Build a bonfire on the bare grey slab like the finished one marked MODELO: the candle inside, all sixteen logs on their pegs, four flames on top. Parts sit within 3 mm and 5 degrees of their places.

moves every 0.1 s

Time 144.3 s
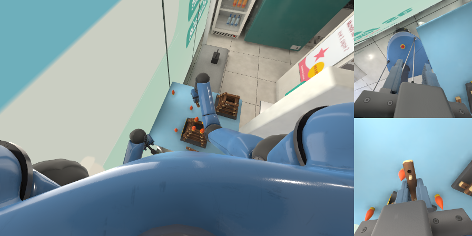C565 R541693367499600500597501525017e549645288 L454700284500600500581500559042e440649206

R557486507499519499500
R557486507500519499500
R557486507500519500500
R557487506500519500500
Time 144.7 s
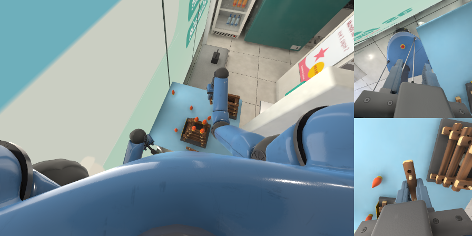C565 R566687370499600500600501496017e558643292 L454700284500600500581500559042e440649206

R554489506500519499500
R549492506500517499500
R537494505500512500500
R523496503500508500500
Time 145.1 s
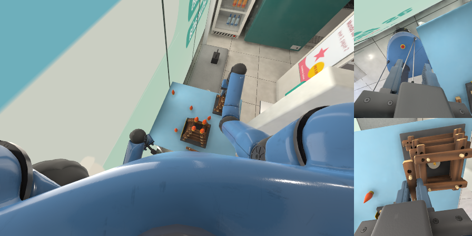C565 R587683373499600500596501471017e566639297 L454700284500600500581500559042e440649206

R511498501500504499500
hold
hold
hold
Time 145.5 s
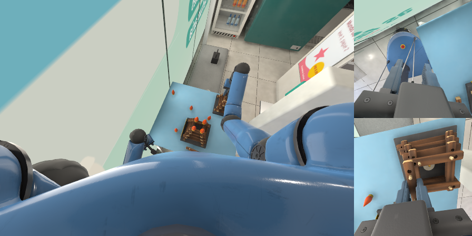C565 R590683373500600500595500468017e568638298 L454700284500600500581500559042e440649206

R506501498
R512503496
R512504496
R508505497
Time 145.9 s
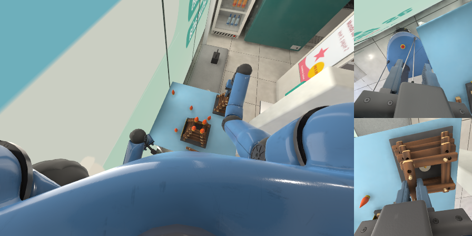C565 R594684372500600500595500468017e569638297 L454700284500600500581500559042e440649206

R504505498
R501504499
R500504500
R500505500
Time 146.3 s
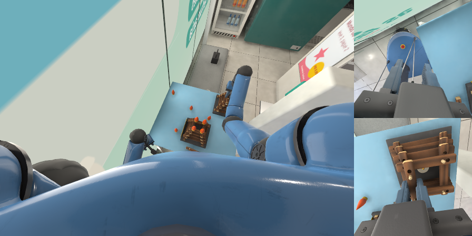C565 R595686371500600500595500468017e570639297 L454700284500600500581500559042e440649206

R500505500
R500505500
hold
hold
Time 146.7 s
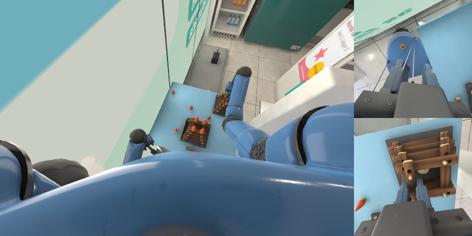C565 R595688371500600500595500468017e570639297 L454700285500600500581500559042e440649206

R500500500
hold
hold
hold
hold
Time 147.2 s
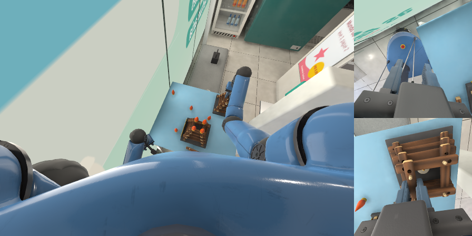C565 R595687371500600500595500468017e570639296 L454700284500600500581500559042e440649206

hold
hold
hold
R500500500500500500516
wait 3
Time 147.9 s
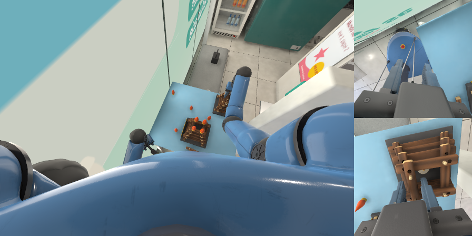C565 R595688371500600500595500468033e569639296 L454700284500600500581500559042e440649206

R500497500
R499488500
R494479499501499500500
R477477496504494499500
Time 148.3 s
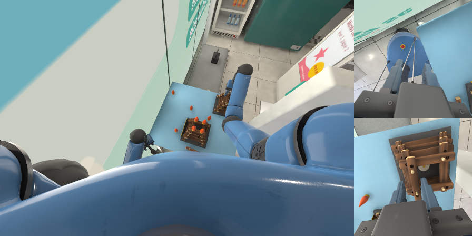C565 R593681371500600501595500470033e569639296 L454700284500600500581500559042e440649206

R459480492506488498500
R447487489506485498500
R442493487506484499492
R441496485506483499500
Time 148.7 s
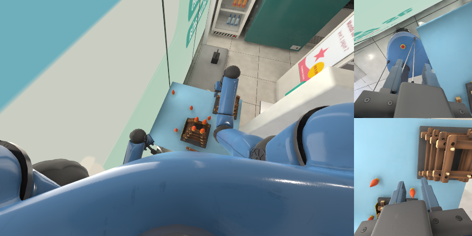C565 R570676366502599512600499492033e560646287 L454700284500600500581500559042e440649206

R442497484506483499500
R442497482505483500500
R442496480504483500500
R443496478503483500500
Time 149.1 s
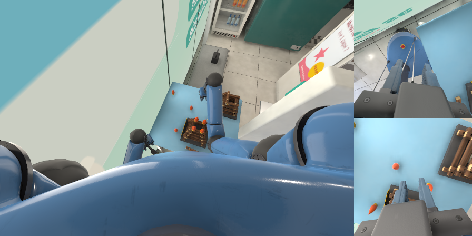C565 R544674358499598519598497518025e551650276 L454700284500600500581500559042e440649206

R444496475502483501500
R446496470503483501500
R449496467504483502500
R453496462504483502500
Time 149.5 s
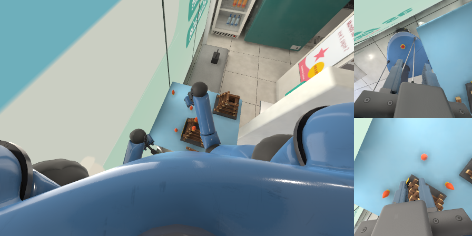C565 R520672344492597524590497543025e548653265 L454700284500600500581500559042e440649206

R459496456503483502500
R468496449502483501500
R479496444501483500500
R493496441500483500500
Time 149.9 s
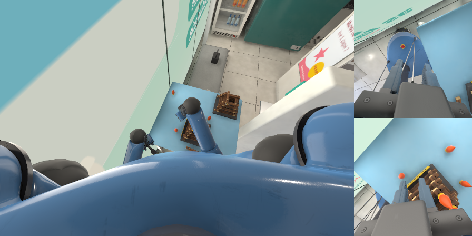C565 R508670321486596524577495564025e552654251 L454700284500600500581500559042e440649206

R505498441500483499500
R515502443501483498500
R522509447500484497500
R525526456496487495500
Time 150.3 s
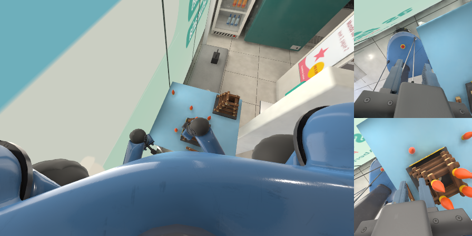C565 R515673297484597521558492581025e567652230 L454700285500600500581500559042e440649206

R524542465493489493500
R523549470491490491500
R522550472490491490500
R520549476490492492500
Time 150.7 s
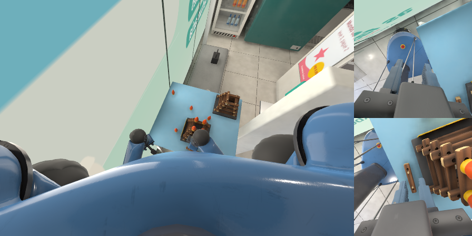C565 R526695284496600505545497589025e576646218 L454700284500600500581500559042e440649206

R516545482492494494500
R509534490496497496500
R503522496
R501510499
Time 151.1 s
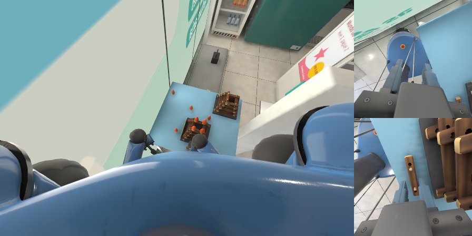C565 R529708280500600500541500591025e577645216 L454700284500600500581500559042e440649206

R500502500
hold
hold
R500490500 L498500492
R500481500 L495500483
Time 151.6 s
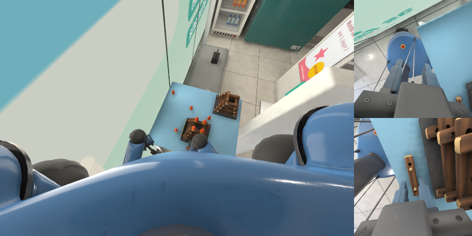C565 R529707280500600500541500591025e577645216 L454700283500600500581500559042e440648204

R500480500 L490500471
R500483500 L487500462
R500490500 L487499461
R500497499 L489499465
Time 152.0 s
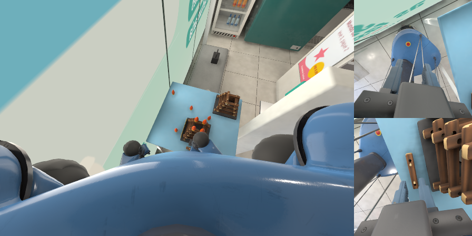C565 R529700280500600500541500591025e577645216 L449700268500600500581500559042e441640189

L492500474
L495500483
L497500492
hold
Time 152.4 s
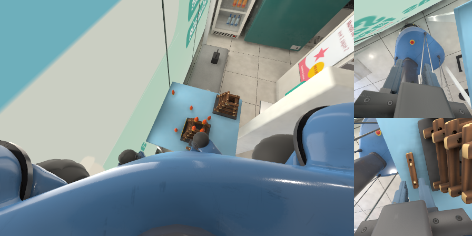C565 R529700280500600500541500591025e577645216 L446700260500600500581500559042e444634180

hold
hold
B500500495
B500500482
